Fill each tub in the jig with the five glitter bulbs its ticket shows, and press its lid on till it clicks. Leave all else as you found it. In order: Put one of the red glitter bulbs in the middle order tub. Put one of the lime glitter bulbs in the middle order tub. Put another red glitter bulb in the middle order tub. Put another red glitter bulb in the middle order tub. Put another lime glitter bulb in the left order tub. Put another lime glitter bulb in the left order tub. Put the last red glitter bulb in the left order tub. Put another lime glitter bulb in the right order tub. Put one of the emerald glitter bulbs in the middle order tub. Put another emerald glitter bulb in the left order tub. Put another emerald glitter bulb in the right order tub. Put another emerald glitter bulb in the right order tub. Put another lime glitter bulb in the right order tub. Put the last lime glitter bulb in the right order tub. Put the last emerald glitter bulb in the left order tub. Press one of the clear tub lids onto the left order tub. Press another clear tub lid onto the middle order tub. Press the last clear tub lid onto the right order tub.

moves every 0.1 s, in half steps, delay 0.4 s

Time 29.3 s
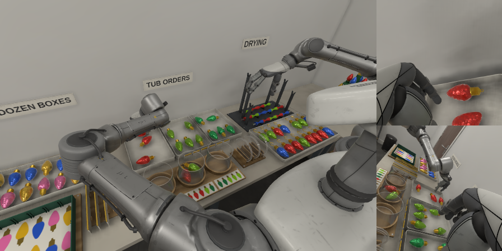C538 R586592431483599499402483492104t509490633i525612635m507613635r489613631e689560386 L443646425500600500584500446028t514479634i516419635m507453580r489457571e433585326

L500548498
L498568498e506534512
L498570498
L498560498
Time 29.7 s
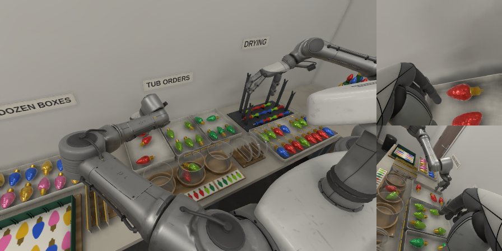C538 R586592431483599499402483492104t509490633i525612635m507613635r489613631e689560386 L442647425500600500584500446028t514480634i516418635m507453580r489457571e433585326

L500548498
L500526498
L500508498
hold
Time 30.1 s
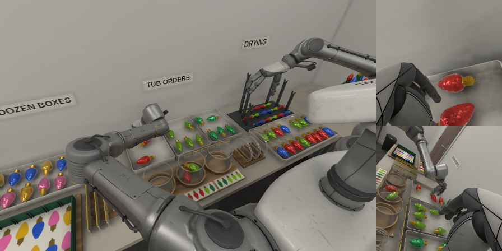C538 R586592432483599499402483492104t509490633i525612635m507613635r489613631e689559386 L442660425500600500584500446032t513482634i516416635m507453580r489457571e434591327

hold
Lt501496500i500502500
L500500496500498500500t501493500i500506500
Lt501494500i500509500
L500498498t501496500i500510500
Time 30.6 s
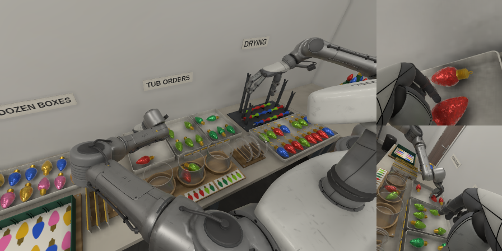C538 R586592431483599499402483492104t509490633i525612635m507613635r489613631e689560386 L442665425500600500584500446032t513482634i516416635m507453580r489457571e434596327

Lt501497500i500504500
hold
Lt501492498i501505498m500500498r500500498
Lt501487497i501511497m500500496r500500497
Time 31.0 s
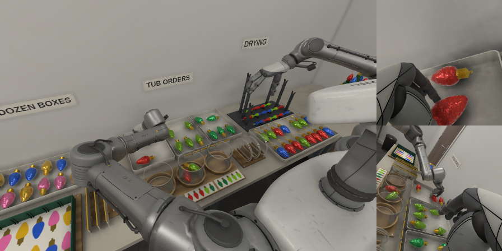C538 R586592431483599499402483492104t509490633i525612635m507613635r489613631e689560386 L442666425500600500585500447023t514476634i516422635m507453580r489457571e434596327

Lt500488497r500500497
Lt500488498i501512498m500500497r500500497
Lt500489498m500500497r500500497
Lt500489498m500500497r500500497
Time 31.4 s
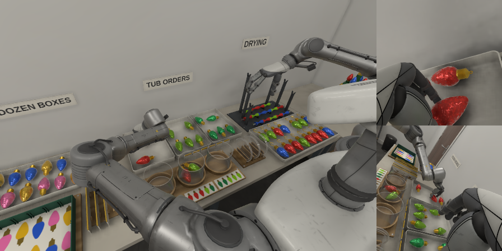C538 R586592431483599499402483492104t509490633i525612635m507613635r489613631e689560386 L442665425500600500585500447021t514475634i517423635m507453579r489457570e435596327

Lt500489498m500500497r500500497
L500488498500502500500t500488498m500500497r500499497
L500462498t500488497m500500497r500499497
L500436498500512500500t500488497m500500497r500499497
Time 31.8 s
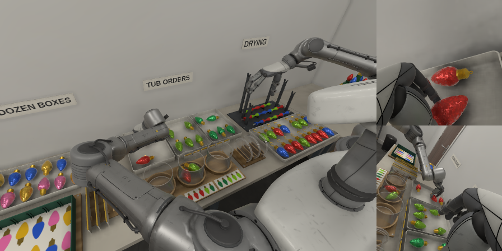C538 R586592431483599499402483492104t509490633i525612635m507613635r489613631e689560386 L442665425500600500585500447020t514475634i516424635m507453574r489457566e435596327

Re496504506 L500428496500534500500t500488497m500499497r500499498e482454476
L500434496500552500500t500489498i502513497
L498438496500562500500t500489498r500498499
L500444496500566498500t500489498
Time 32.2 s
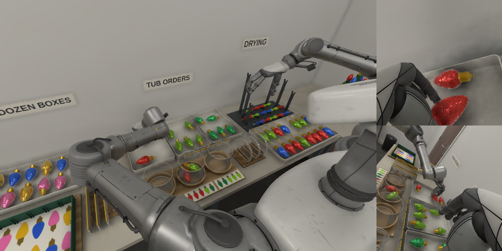C538 R586592432483599499402483492104t509490633i525612635m507613635r489613631e689560386 L442661425500600500584500446020t514474634i516424635m507453571r489456563e434594327

L502448494500566498500t500488498i501512498
L506450492500566498500t500488498e487466466
L510454490500566498500t500488498e491464470
L514458486502566498500t500488497i501512497e494466478
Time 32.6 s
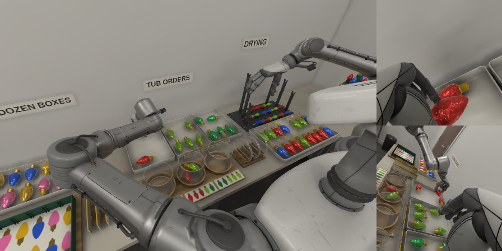C538 R586592431483599499402483492104t509490633i525612635m507613635r489613631e689560386 L442648425499600500559500419021t514475634i517424635m507452568r489454561e430585320

L516464482500564498500t500488497e496474482
L522468478500564500500t500488497
L529472475500566498500t500488497
L535478471500566498500t500488498
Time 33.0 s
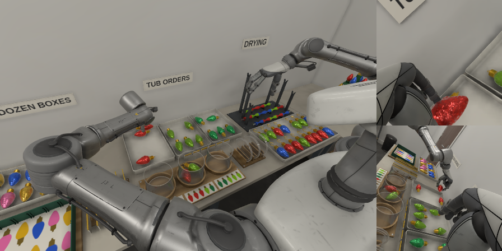C538 R586592431483599499402483492104t509490633i525612635m507613635r489613631e689560386 L444638423500600500516500401021t514475634i516424636m507452568r489453560e427578312

L539482465500566498500t500488498
L545488459498566500500t500488498
L549494455498566498500t500488497
L553498453498566498500t500488497
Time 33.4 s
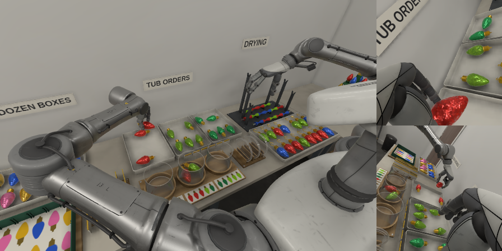C538 R586592431483599499402483492104t509490633i525612635m507613635r489613631e689560386 L449632419500600500470500405021t514475634i516424635m507452568r489453560e426574309

L555500453498566498500t500488497e506514520
L557498453498566500500t500488498
L557498453498566500500t500488498
L557500451496566498500t500488498
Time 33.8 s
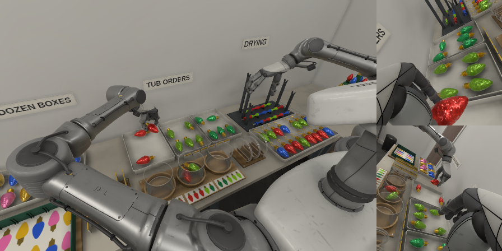C538 R586592431483599499402483492104t509490633i525612635m507613635r489613631e689560386 L458630411500600501431500428021t514475634i516424635m507452568r489453560e425576308

L555500451496566498500t500488498
L555500451498566500500t500488497e515512538
L555500451498566500500t500488497e517506538
L557498451498566500500t500488497e519506540
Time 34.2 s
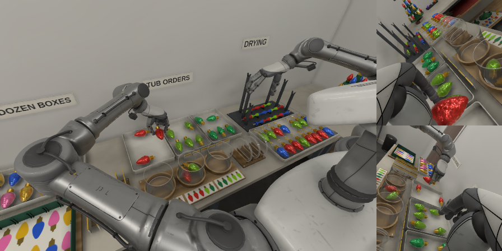C538 R586592431483599499402483492104t509490633i525612635m507613635r489613631e689560386 L469630402499600501406500467021t514475634i516424635m507452568r489453560e426578311

L557498451496566500500t499488498e521510542
L555500451496566500500t499488498e523510544
L555500451498566500500t499488498e525510546
L555500451498566500500t499488497e527508547
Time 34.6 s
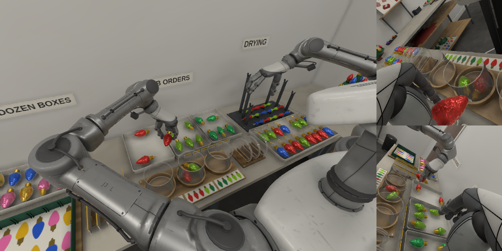C538 R586592431483599499402483492104t509490633i525612635m507613635r489613631e689560386 L480630393500600501401500512021t514475634i516424635m507452568r489453560e428580316

L557498453498566500500t499488497e529502545
L555504453498564500500t499488497
L549518455498560500500t499488498
L539534463498550500500t499488498
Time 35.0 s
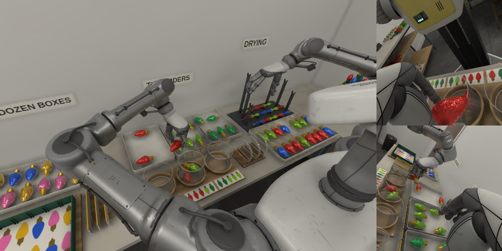C538 R586592431483599499402483492104t509490633i525612635m507613635r489613631e689560386 L492630383500600501417499556021t514475634i516424635m507452568r489453560e432581323

L524550476496530500500t499488498
L510556488494512498500t499488497
L504556492488504494500t499488497
L502554492480500490500t499488497
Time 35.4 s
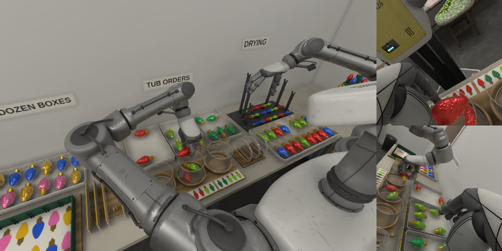C538 R587592431483599499402483492104t509490633i525612635m507613635r489613631e689560386 L502632374500600501449500586021t514475634i516424635m507452568r489453560e437583331

L504550490476500488500t499488498e514544512
L502544492478500490500t499488498e514536512
L502534492484500494500t499488498
L502522494490500496500t499488497
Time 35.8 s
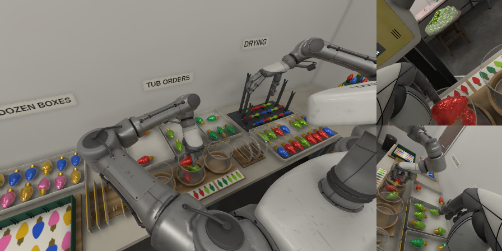C538 R586592431483599499402483492104t509490633i525612635m507613635r489613631e688560386 L505644372503600494458507590021t514475634i516424635m507452568r489453560e440591335

L500508496t499488497
Lt499488497
L498498498500500500500t499488498
Lt498488498
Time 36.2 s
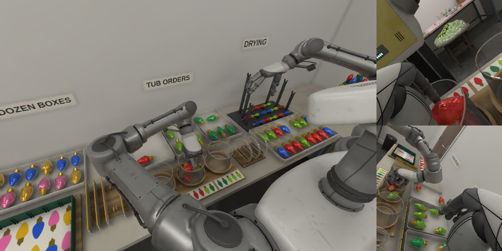C538 R586592432483599499402483492104t509490633i525612635m507613635r489613631e689560386 L506652370509597480458522588021t514475634i516424635m507452568r489453560e442599337

L500498498t498488498
Lt499493499i501507499
Lt500499500i500501500
L500496498t500500499i500499500
Lt500501500
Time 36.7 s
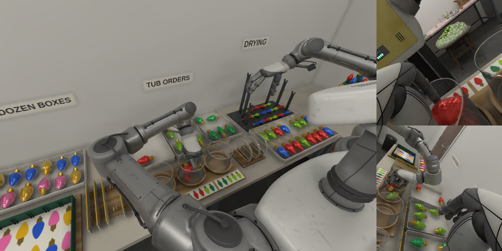C538 R586592431483599499402483492104t509490633i525612635m507613635r489613631e689560386 L506653370510597478459524588021t514475634i516424635m507452568r489453560e443600337

L498496498i500499500
L498496496t500501500i500499500
L498494496t500502500i500497500
Li500498500
L500490498i500498500m500501503r500501503
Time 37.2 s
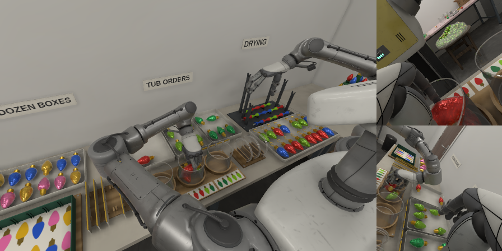C538 R586592431483599499402483492104t509490633i525612635m507613635r489613631e689560386 L506653370510597478459524588023t514477634i516423635m507452568r489453560e443600337

L500474500504500502500m500501507r500501506
L498456502512500504500i500499500m500502508r500501506
L496446504526500511500m500501508r500501506
L490438508534496515500m500500505r500502505
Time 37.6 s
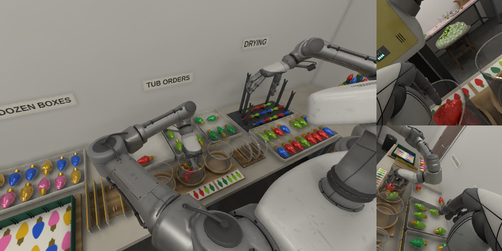C538 R586592431483599499402483492104t509490633i525612635m507613635r489613631e689560386 L506652370510597479459524588026t514479634i516420635m507452568r489453560e442599337

L488422510526490513500m500499503r500502504e486432484
L478422520514476506500m500499502
L463448533506458500500r500500501
L451478543502444496500
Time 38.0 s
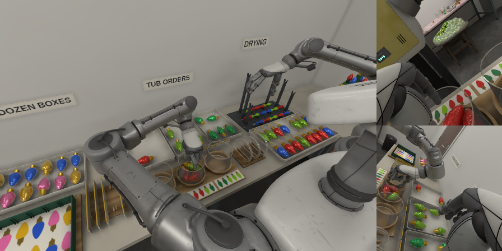C538 R586592432483599499402483492104t509490633i525612635m507613635r489613631e689560386 L506645371506599487458514590026t514479634i516419635m507454576r489455567e441594336

L445496545500436494500
L447502547502436494500e475500461
L447502547502436494500
L447502547502436496500
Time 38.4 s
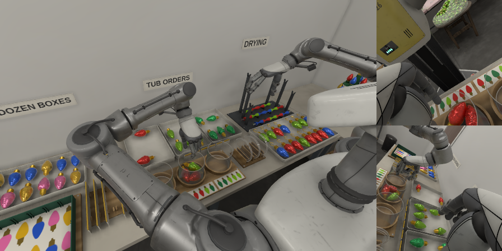C538 R587592431483599499402483492104t509490633i525612635m507613635r489613631e688561386 L501631376501600501443500582027t514479634i516419635m507453580r489457571e437583331

L447504545502436496500
L447504547504436496500
L447504547504436494500e483502466
L449504547504436494500e485498468
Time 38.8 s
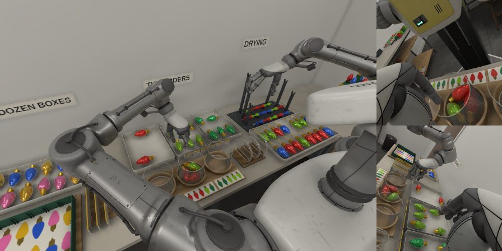C538 R586592431483599499402483492104t509490633i525612635m507613635r489613631e689560386 L490631387504600502413503549027t514479634i516419635m507453580r489456571e432582323

L447502545502436496500e487498470
L449504545502436496500e490496478
Re494506506 L449504547504436496500
L449504547504436496500
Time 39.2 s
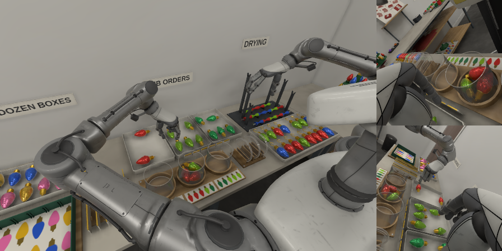C538 R586592431483599499402483492104t509490633i525612635m507613635r489613631e689560386 L480632397506600505400506506027t514479634i516419635m507453580r489456571e428583316

L449500547504436496500
L449504545502436496500
L451502547504436496500
L451504547504436496500
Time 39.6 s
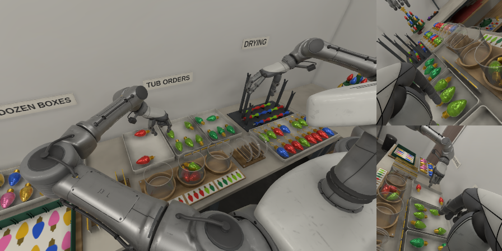C538 R586592431483599499402483492104t509490633i525612635m507613635r489613631e689560386 L469633407506599508408509461027t514479634i516419635m507453580r489456571e426582311

L451504547504436496500
L453504547504436498500
L455508547504436498500
L457514545504436498500
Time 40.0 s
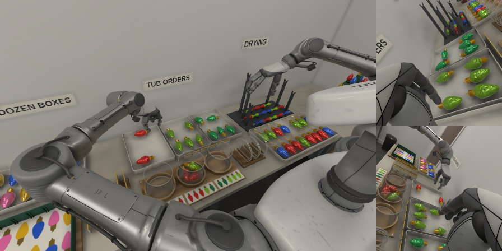C538 R586592431483599499402483492104t509490633i525612635m507613635r489613631e689560386 L458633417505599511435512425027t514479634i516419635m507453580r489456571e425580308

L457522543504436498500
L459530539504436500500e513540538
L465536537504436500500e515546540
L469538533506442502500
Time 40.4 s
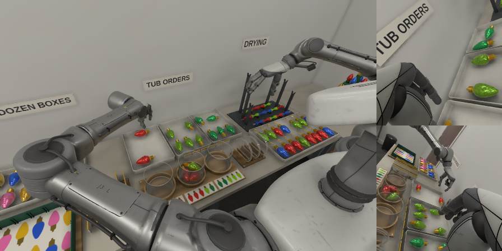C538 R586592431483599499402483492104t509490633i525612635m507613635r489613631e689560386 L448634428502599514475514404027t514479634i516419635m507453580r489456571e426578310

L477532526506454502500
L486526516504468502500
L494514506502482502500
hold
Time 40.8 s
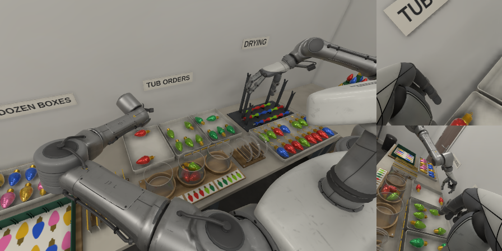C538 R586592431483599499402483492104t509490633i525612635m507613635r489613631e689559386 L439640436498599515520515403027t514479634i516419635m507453580r489456571e428584316

L502498498500500502500
hold
hold
hold
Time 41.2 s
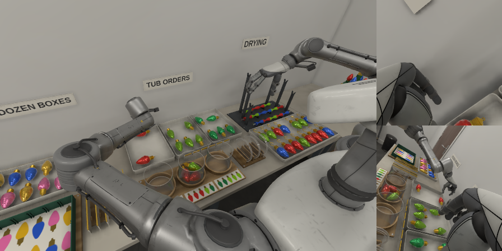C538 R586592432483599499402483492104t509490633i525612635m507613635r489613631e689559386 L435645440493598516543518411027t514479634i516419635m507453580r489456571e431591322

hold
Le502518502
Le504540504
Le504552500
Le508552506
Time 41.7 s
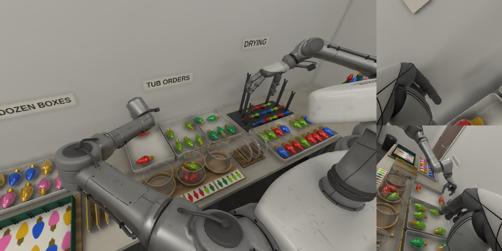C538 R586592431483599499402483492104t509490633i525612635m507613635r489613631e689559386 L435645440492598516543518411027t514479634i516419635m507453580r489456571e431591322

Le508548504
hold
hold
hold
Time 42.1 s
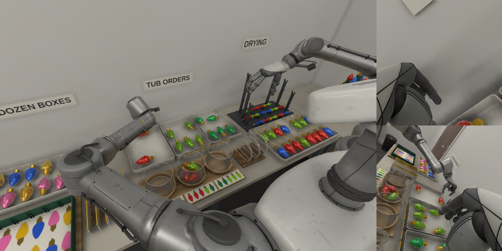C538 R586592431483599499402483492104t509490633i525612635m507613635r489613631e689559386 L435645440492598516543518411027t514479634i516419635m507453580r489456571e431597322

L502524490512500506500t500502500i500499500
L504550484522500510500t499505500i500495500
L506572482522500510500t499508500i500492500
L506572488518500506500
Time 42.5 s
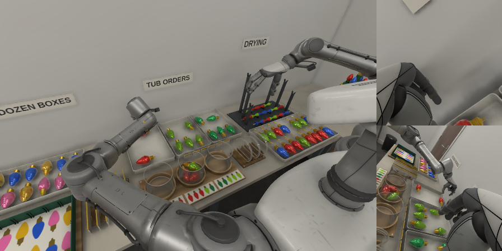C538 R586592431483599499402483492104t509490633i525612635m507613635r489613631e689559386 L435645440492598516543518411027t514479634i516419635m507453580r489456571e432603322

L504564494510500504500
L502548496i500499500
L500524498
L500510496502500500500
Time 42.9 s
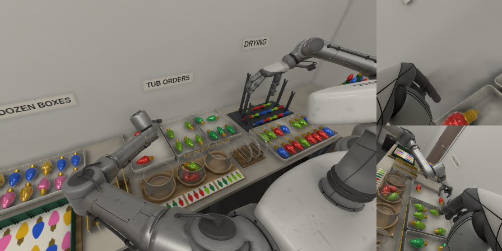C538 R586592431483599499402483492104t509490633i525612635m507613635r489613631e689559386 L436655439486595528541531414036t513485634i516413635m507453580r489456571e431612317

L500498498
hold
hold
hold
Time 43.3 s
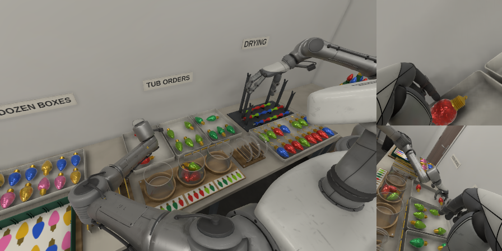C538 R586592431483599499402483492104t509490633i525612635m507613635r489613631e689559386 L436664439485594530541534415039t512487634i516411635m507453580r489456571e433621315

Lt500498500i500503500
Lt501495500i500507500
Lt501492500i500510500
Lt501491500i500511500
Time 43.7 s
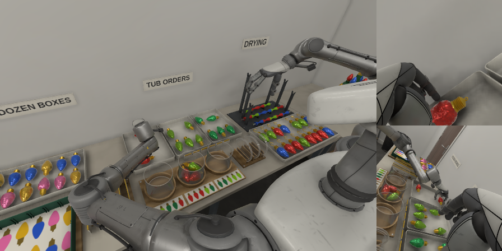C538 R586592431483599499402483492104t509490633i525612635m507613635r489613631e689559386 L436664439485594531541534415039t512487634i516411635m507453580r489456571e433621314

Lt501492500i500507500
Lt501493500i500501500
Lt499503500i500502500
Lt499501500i501506499m500500499r500500499
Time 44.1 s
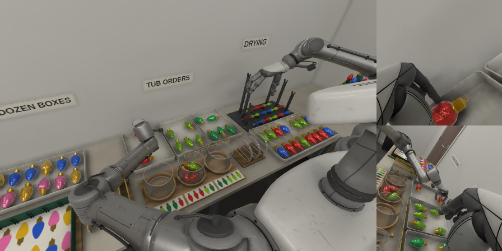C538 R586592431483599499402483492104t509490633i525612635m507613635r489613631e689559386 L436664439485594531541534415030t513482634i516419635m507453580r489456571e433621314

Lt499496499i501511498m500500496r500500497
Lt500490498i502514497
Lt500491498m500500496r500500497
Lt500490498i501513497m500500497r500500497
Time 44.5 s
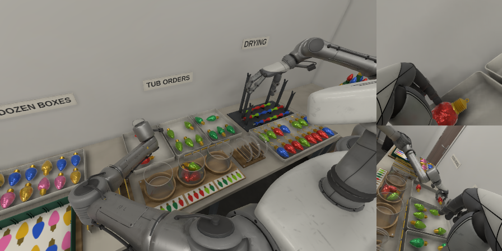C538 R586592431483599499402483492104t509490633i525612635m507613635r489613631e689559386 L436664439485594531541534415024t514477634i516422636m507453580r489456571e433621314

Lt500490498m500500497r500500497
Lt500491498m500500497r500500497
Lt500490498i502513497m500500497r500499497
Lt500490498m500500497r500499497
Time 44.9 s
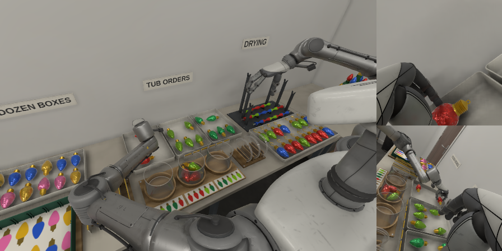C538 R586592431483599499402483492104t509490633i525612635m507613635r489613631e689559386 L436663439485594531541535416019t514475633i517426635m507453576r489456568e433621314

Lt500491498m500500497r500499497
L500488496t500491498m500500497
L500460498t500490498m500499498r500499498e492470504
L500424498498510500500t500489498m500499498
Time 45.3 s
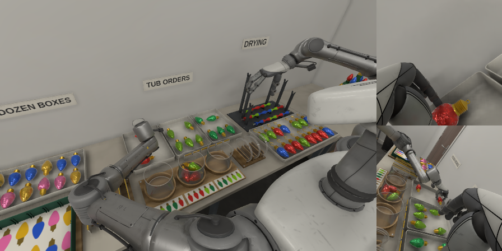C538 R586592431483599499402483492104t509490633i525612635m507613635r489613631e689559386 L436663439485594531541535416019t514475633i516427635m507453572r489456564e433621314

L500390496496526500500t500489498i502511498r499498499
L506382488496542500500t500489498
L516390476494554502500t500489498
L529414465492562504500t500489498
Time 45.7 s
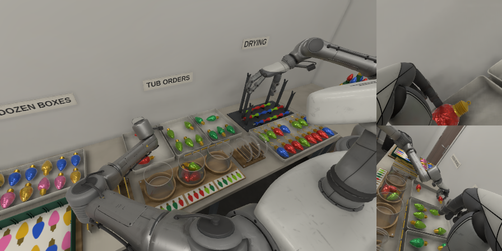C538 R586592432483599499402483492104t509490633i525612635m507613635r489613631e689559386 L436659439485594531540534415020t514476634i516428635m507452569r489455561e432619314

L541438455494566504500t500489498
L551462449494568506500t500489498
L555480443494566508500t500489498
L557488441494566508500t500489498
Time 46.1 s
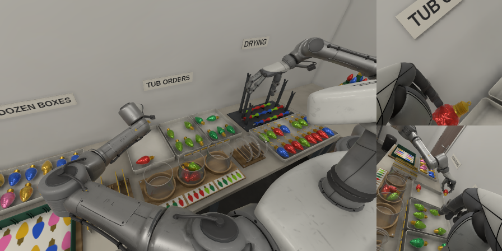C538 R586592431483599499402483492104t509490633i525612635m507613635r489613631e689559386 L439637436493595531512531406020t514476634i517428635m507452568r489453560e426601310

L561496439494566508500t500489498
L565496437494568508500t500489498
L565496437492568508500t500489498
L563496439492568508500t500489498
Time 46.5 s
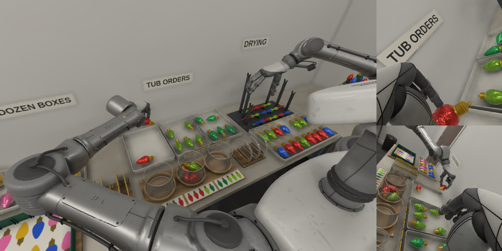C538 R586592431483599499402483492104t509490633i525612635m507613635r489613631e689559386 L449630425501596528466527410020t514476634i517428635m507452568r488453560e423583303

L563496439492568508500t500489498e507512526
L563496439494568508500t500489498e509506530
L565496439494566508500t500489498
L565496439492566510500t500489498
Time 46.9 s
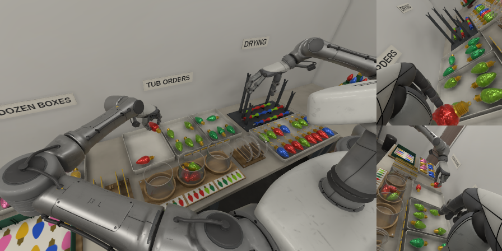C538 R586592431483599499402483492104t509490633i525612635m507613635r489613631e689559386 L462630413507597522428520434020t514476634i517428635m507452568r488453560e422580301

L563498439492568510500t501489498
L563498439492568510500t501489498i501511497
L563498441494566510500t501489498e521498552
L565496439494566510500t501489498e523496552
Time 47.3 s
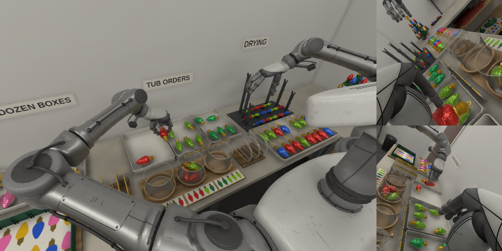C538 R586592431483599499402483492104t509490633i525612635m507613635r489613631e688560386 L475629401509598516405513473020t514476634i517428635m507452568r488453560e423581304

L565496439494566510500t501489498e525496552
L565500439492566510500t501489498e531500561
L563504441492566510500t501489498e533502561
L555518447494558508500t501489498e531510555
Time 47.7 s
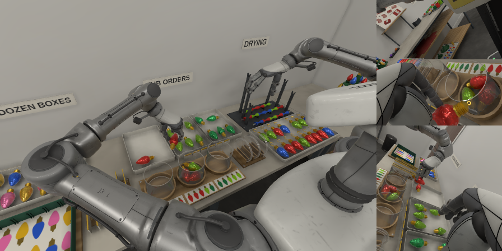C538 R586592432483599499402483492104t509490633i525612635m507613635r489613631e688560386 L488628389507599508402505519020t514476634i517428635m507452568r488453560e426582312

L541540459496542506500t501489498e523524540
L525554474500526508500t501489498e515528526
L508556490508512512500t501489498e508526514
L500554498518504518500t501489498e502516504
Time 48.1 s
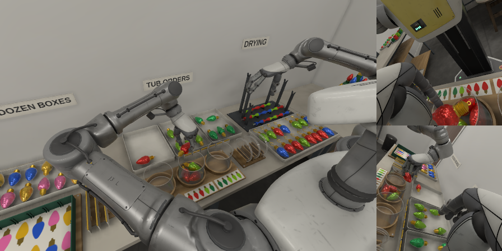C538 R586592432483599499402483492104t509490633i525612635m507613635r489613631e689559386 L501629376502600502420500561020t514476634i516428635m507452568r488453560e431581322

L496550502526500525500t501489498e500506500
L496542502528500525500t501489498e500504500
L496528502524500520500t501489498
L496520500518500514500t501489498
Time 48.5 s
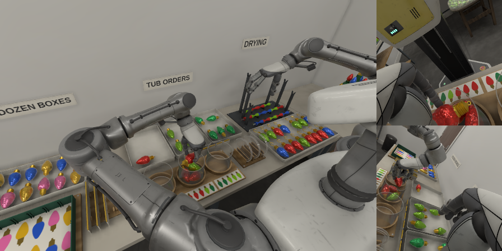C538 R586592432483599499402483492104t509490633i525612635m507613635r489613631e689559386 L505640373495600504431493572020t514476634i516428635m507452568r488453560e435585328

L496514498512500508500t501489498
L498508500508500506500t501489498
L500504498
L500500498
